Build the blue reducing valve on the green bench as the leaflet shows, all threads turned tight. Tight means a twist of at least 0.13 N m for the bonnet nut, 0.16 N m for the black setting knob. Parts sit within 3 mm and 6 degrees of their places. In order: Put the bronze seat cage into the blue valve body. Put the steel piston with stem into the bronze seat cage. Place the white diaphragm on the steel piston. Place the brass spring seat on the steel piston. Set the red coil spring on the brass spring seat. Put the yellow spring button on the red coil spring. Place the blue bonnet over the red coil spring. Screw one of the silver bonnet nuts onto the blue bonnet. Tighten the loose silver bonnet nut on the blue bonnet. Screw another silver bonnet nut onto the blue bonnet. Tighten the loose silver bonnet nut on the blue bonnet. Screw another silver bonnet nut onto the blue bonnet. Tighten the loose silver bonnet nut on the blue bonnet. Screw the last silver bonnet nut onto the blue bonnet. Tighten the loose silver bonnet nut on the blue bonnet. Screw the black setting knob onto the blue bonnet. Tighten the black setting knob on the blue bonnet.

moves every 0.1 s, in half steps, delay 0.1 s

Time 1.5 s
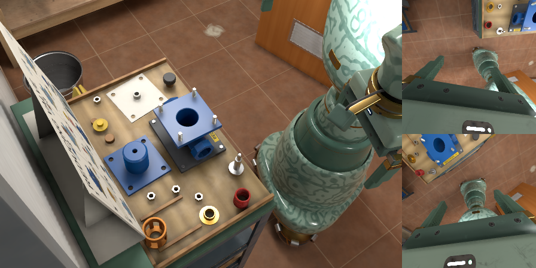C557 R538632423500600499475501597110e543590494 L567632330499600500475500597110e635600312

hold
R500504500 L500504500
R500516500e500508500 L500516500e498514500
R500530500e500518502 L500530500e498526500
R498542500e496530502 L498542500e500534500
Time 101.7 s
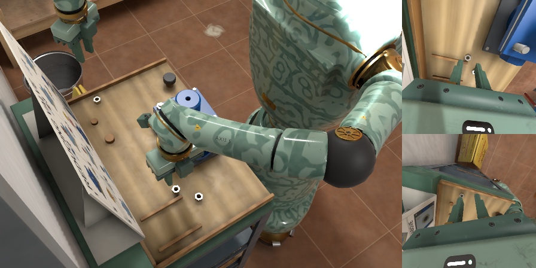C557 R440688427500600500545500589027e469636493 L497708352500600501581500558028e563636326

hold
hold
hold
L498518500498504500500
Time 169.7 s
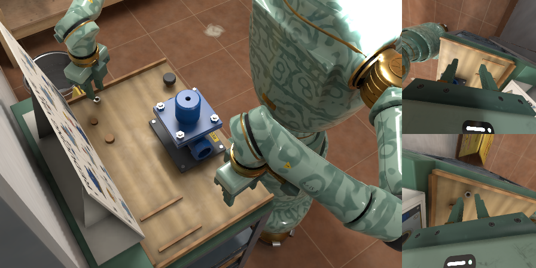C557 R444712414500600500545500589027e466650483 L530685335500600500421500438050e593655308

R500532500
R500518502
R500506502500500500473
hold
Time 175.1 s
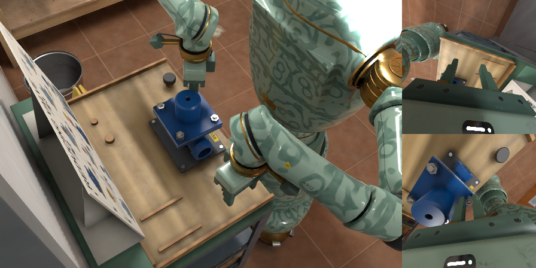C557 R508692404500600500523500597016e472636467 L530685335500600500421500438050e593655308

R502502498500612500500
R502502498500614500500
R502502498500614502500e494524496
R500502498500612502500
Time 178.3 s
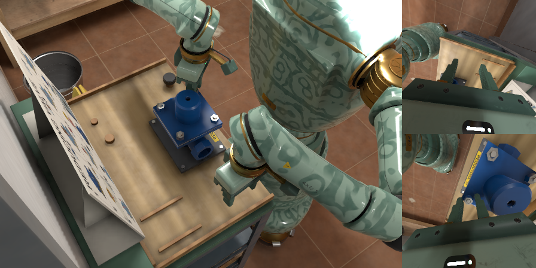C557 R508692404500600500485500401027e469651463 L530685335500600500421500438050e593655308

R502498500498386500500
R502500502500386498500
R500500502500386498500
R500498500498388500500
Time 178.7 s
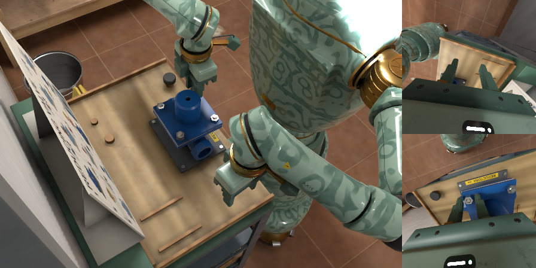C557 R508692404500600500574500433027e470646465 L530685335500600500421500438050e593655308

R500498500498386500500
R502498502500386500500
R502498500500386500500
R500500500500388498500
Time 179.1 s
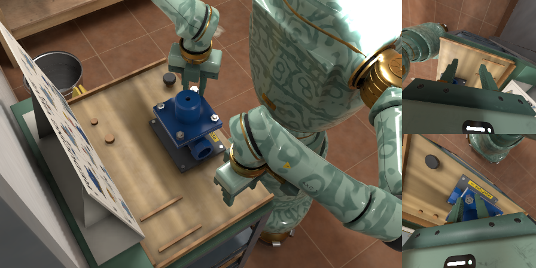C557 R508692404500600500600500503027e471640465 L530685335500600500421500438050e593655308

R500500502500386498500
R500498502500386500500
R500498500500388500500
R502498500500386500500e502494500
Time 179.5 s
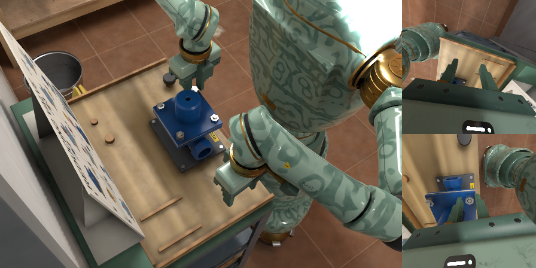C557 R508692404500600500562500579027e472636466 L530685335500600500421500438050e593655308

R502500502500386498500
R500500502500386498500
R500498500500386500500
R500498500500386500500
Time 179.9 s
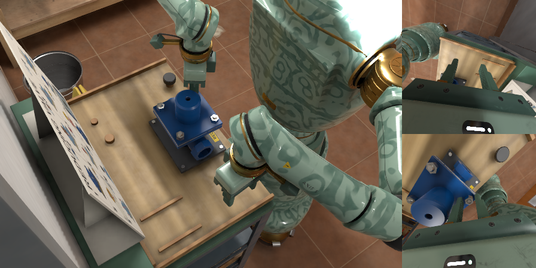C557 R508692404500600500480500598027e472634467 L530685335500600500421500438050e593655308

R502500500500386498500
R500498500500412498473
R500498502500458500500
hold
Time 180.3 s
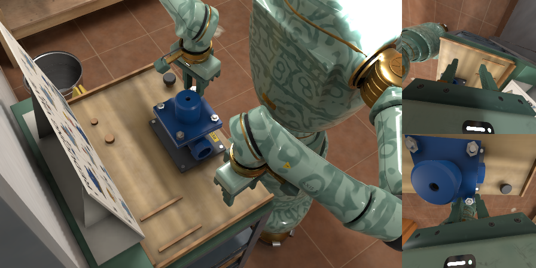C557 R508692403500600500420500560017e473632467 L530685335500600500421500438050e593655308

hold
R500500502500526500500
R500500502500572500500
R502500502500602502500
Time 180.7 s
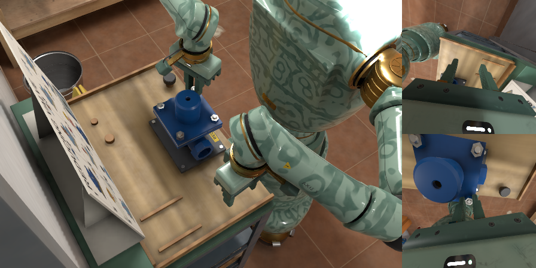C557 R508692403500600500437500578016e473633467 L530685335500600500421500438050e593655308

R502500502500608502500
R502500500500612500500
R502500500500612500500
R502500500500610500500
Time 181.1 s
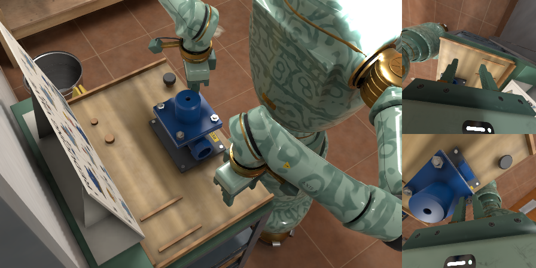C557 R508692404500600500506500600016e472635467 L530685335500600500421500438050e593655308

R502500498500610500500
R502500498500610502500
R502500498500612502500
R502500496498612500500e494526496
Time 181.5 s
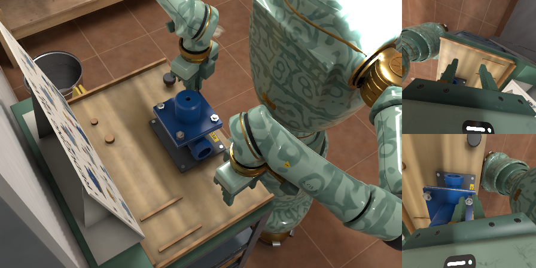C557 R508692404500600500585500553017e471638466 L530685335500600500421500438050e593655308

R500500496498612500500
R500500496500610502500
R500500496500610502500
R500500496498610502500
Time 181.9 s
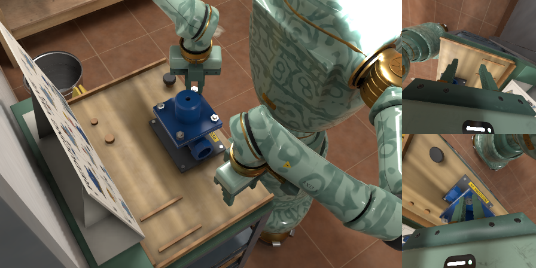C557 R508692404500600501596500472016e470643465 L530685335500600500421500438050e593655308

R498500496498612502500
R498500496500610502500
R498500496500612502500e498530490
R498500496500610502500
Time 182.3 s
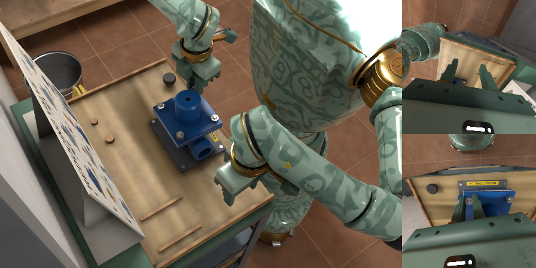C557 R508692404500600500542500409016e469648464 L530685335500600500421500438050e593655308

R496500498500610502500
R496500498500612502500
R496500498500612502500
R496500500500612502500
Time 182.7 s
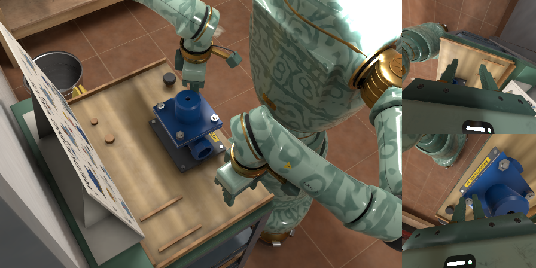C557 R508692404501600500459500409016e469654463 L530685335500600500421500438050e593655308

R498500500500610502500
R498500500500610502500
R498500500500612502500e504534488
R498500502500586502511
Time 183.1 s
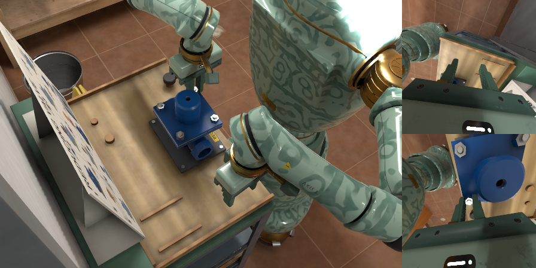C557 R508692403500600500408500460016e470661461 L530685335500600500421500438050e593655308

R500500502500540500500
hold
R502500500500500500500
hold
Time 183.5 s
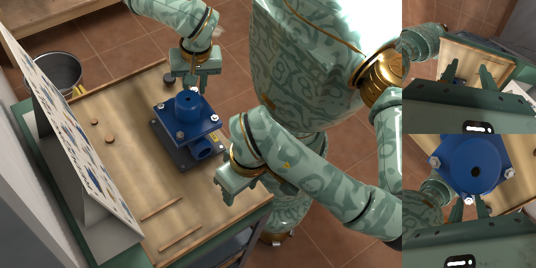C557 R508692404500600500401500488027e470662460 L530685335500600500421500438050e593655308

hold
hold
R500498500500450500500
R500498500500402500500
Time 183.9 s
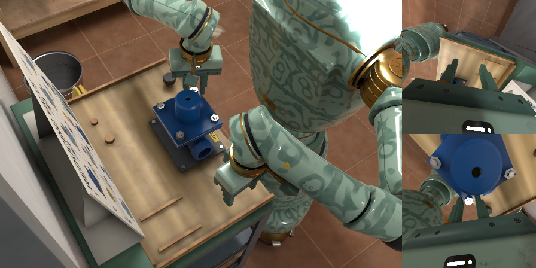C557 R508692403500600500407500463027e470661460 L530685335500600500421500438050e593655308

R500498502500386500500
R502498502500384498500
R502498500500384498500
R500500500500384500500
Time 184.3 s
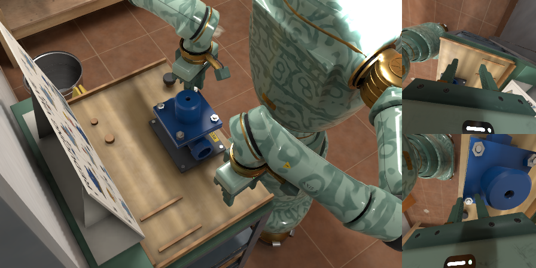C557 R508692403500600500460500408027e469654462 L530685335500600500421500438050e593655308

R500500502498384500500e500478508
R500498502498386498500
R500498502500384500500
R500498500500384500500
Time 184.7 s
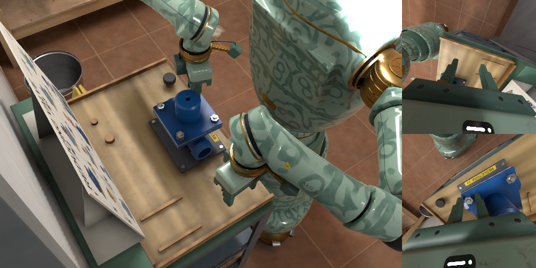C557 R508692404500600500546500411027e469648464 L530685335500600500421500438050e593655308

R502498500500384500500
R500500500500384500500
R500500502500384498500
R500498502500384498500
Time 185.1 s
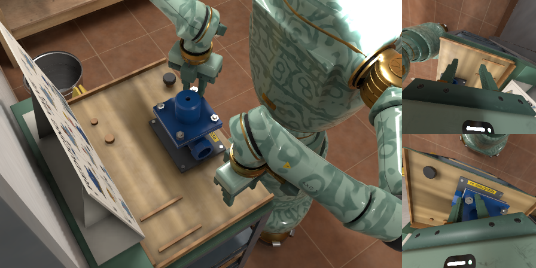C557 R508692404500600500600500491027e470642465 L530685335500600500421500438050e593655308

R500498500498384500500
R502498500498384500500e502488504
R502498502500384498500
R500498500500384498500
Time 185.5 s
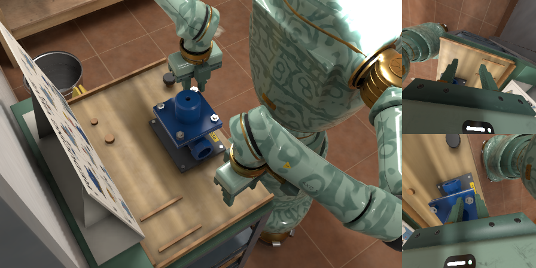C557 R508692404500600500570500572027e471638466 L530685335500600500421500438050e593655308

R500500500500384500500
R500500500500384500500
R502498502500384500500
R502498500500384500500
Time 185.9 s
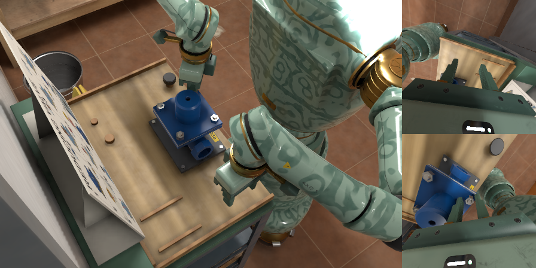C557 R508692404500600500488500599027e472634467 L530685335500600500421500438050e593655308

R500500502500384498500
R500498500500392498473
R500498500500434500500
hold
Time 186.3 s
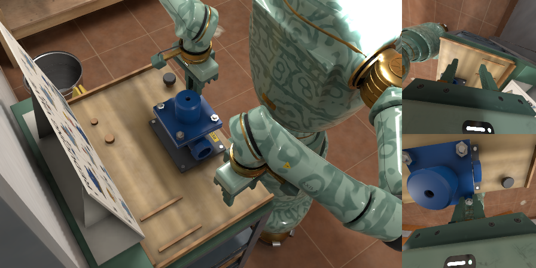C557 R508692403500600500432500573017e473632467 L530685335500600500421500438050e593655308

hold
R500500502500508500500
R502500502500550500500
R502500502500594500500
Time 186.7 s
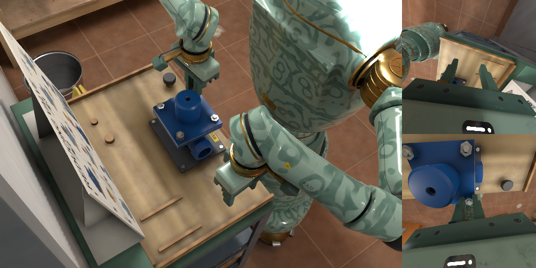C557 R508692404500600500454500589017e473632467 L530685335500600500421500438050e593655308

R502500500500614502500
R502500500500616502500e494518498
R502500500500616500500
R502500498500616500500
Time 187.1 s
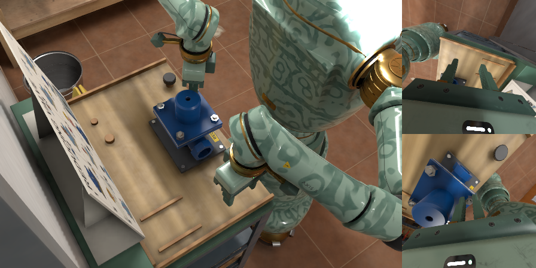C557 R508692404500600500529500596016e472636466 L530685335500600500421500438050e593655308

R502500498500616500500
R502500498500618500500
R502500498500618502500
R500500496500616502500
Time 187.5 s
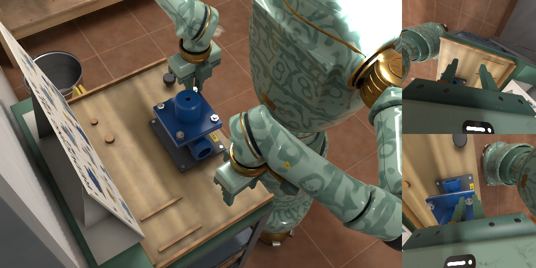C557 R508692404500600501596500528016e471639466 L530685335500600500421500438050e593655308

R500500496498616502500e494528496
R500500496498618502500
R500500496498618502500
R498500496500616502500
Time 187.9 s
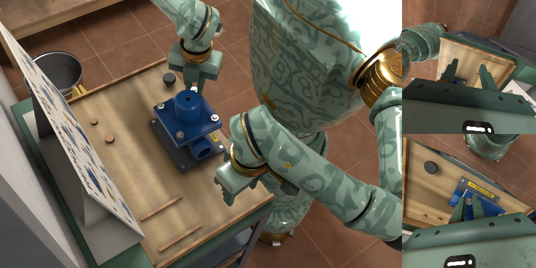C557 R508692404500600500581500442016e470644465 L530685335500600500421500438050e593655308

R498500496500616502500
R498500496500618502500
R498500496500618502500
R498500498500618502500
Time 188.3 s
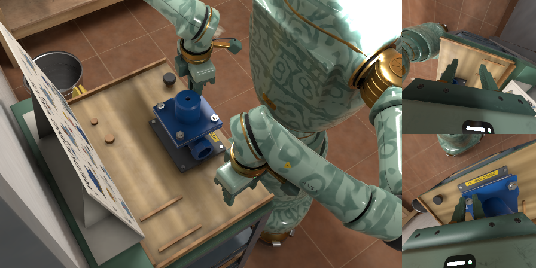C557 R508692404501600500517500401016e469650464 L530685335500600500421500438050e593655308

R498500498500616502500
R498500498500616502500e500534490
R498500500500616502500
R498500500500616502500
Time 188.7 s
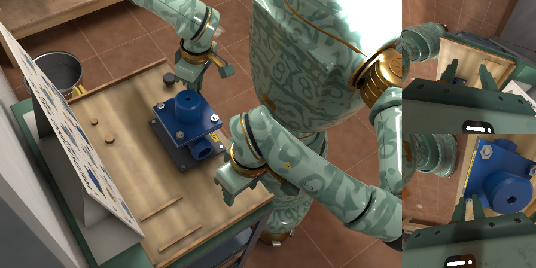C557 R508692404500600500434500425016e469656462 L530685335500600500421500438050e593655308

R498500500500618502500
R498500500500610502511
R500500502500568500500
hold
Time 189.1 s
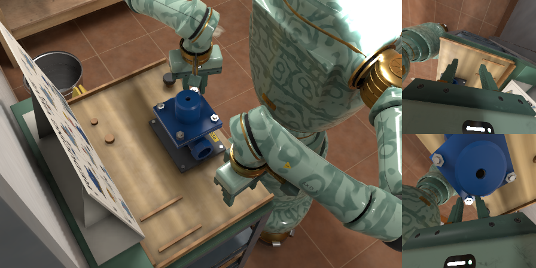C557 R508692404500600500401500489027e470661461 L530685335500600500421500438050e593655308

hold
hold
hold
R500498500500454500500
R500498500500408500500
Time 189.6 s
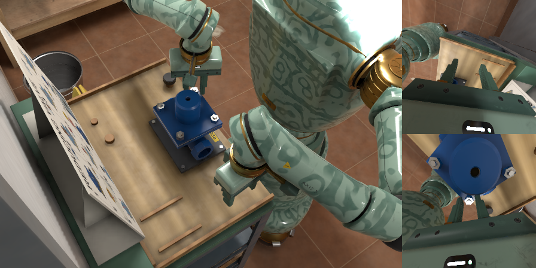C557 R508692404500600500403500476027e470660461 L530685335500600500421500438050e593655308

R500498500500392500500
R502500502500392500500e498478508
R502500502500390500500
R500498500500390498500
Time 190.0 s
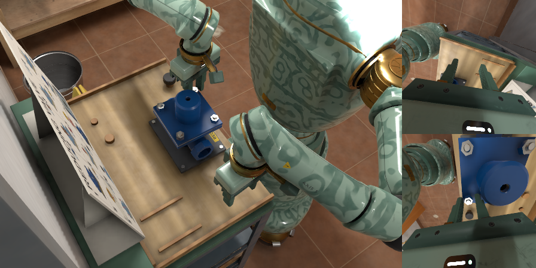C557 R508693404500600500443500418027e469654462 L530685335500600500421500438050e593655308

R500498500500390498500
R500498502498392500500
R500498502498392500500
R502498500500390500500
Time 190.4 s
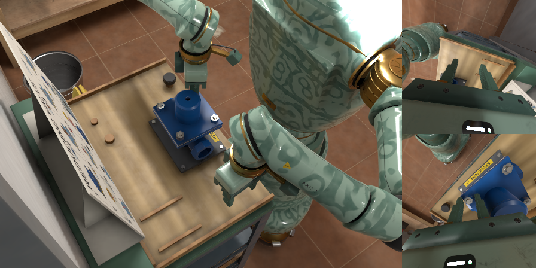C557 R508692404500600500524500403027e469648464 L530685335500600500421500438050e593655308

R502500500500392500500
R500500500500392498500
R500498502500392498500e502486504
R500498502500390500500
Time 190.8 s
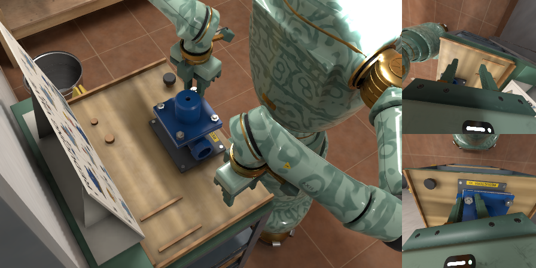C557 R508693404500600500588500452027e470643465 L530685335500600500421500438050e593655308

R500498500498390500500
R500500500498392498500
R500500502500392500500
R500498502500390500500
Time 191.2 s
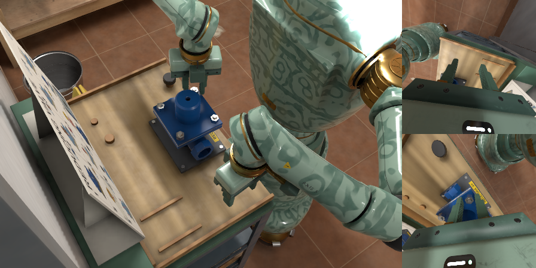C557 R508693404500600500594500533027e471639466 L530685335500600500421500438050e593655308

R502498500500390500500
R502498500500392500500
R500498500500392498500
R500500500500390498500
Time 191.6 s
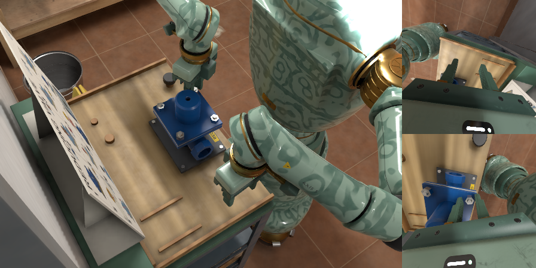C557 R508692403500600500528500596027e472635466 L530685335500600500421500438050e593655308

R500500502500390500500
R502498502500390500500
R502498500500392500500
R502500500500398500473
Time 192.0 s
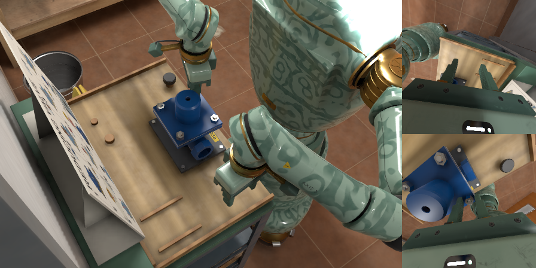C557 R508692404500600500457500590027e473632467 L530685335500600500421500438050e593655308

R500498500500436500500
R500498500500478500500
hold
R500498502500508500500
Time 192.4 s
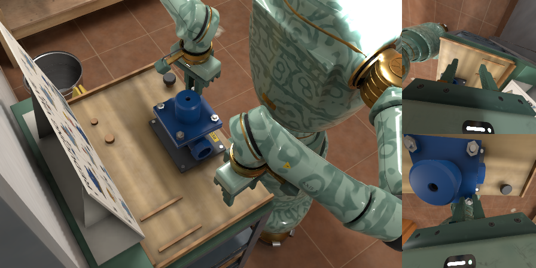C557 R508693404500600500426500567017e473631467 L530685335500600500421500438050e593655308

R500498502500550500500
R500498500500594500500e494516498
R500498500500612500500
R502498500500618500500
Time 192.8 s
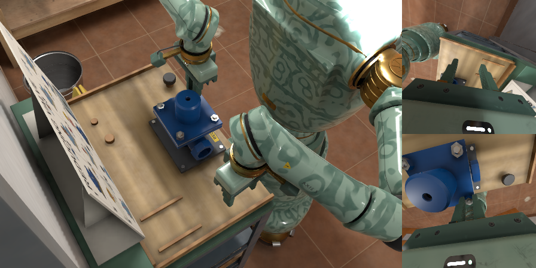C557 R508693404500600500465500594017e472634467 L530685335500600500421500438050e593655308

R502498500500618502500
R502498500500618502500
R502498498500616500500
R502498498500616500500
